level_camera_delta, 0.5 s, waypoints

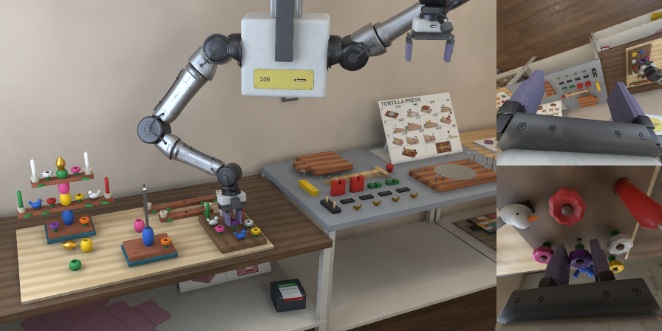R -54 963 1784, 7 98 -16, 92 0 38, 33. L 500 318 1548, 0 100 0, -99 0 11, 94. Base. Camera 1037, 0 39 92, 100 0 0

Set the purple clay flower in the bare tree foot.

R469456436501500500496 L500500500 B500500500
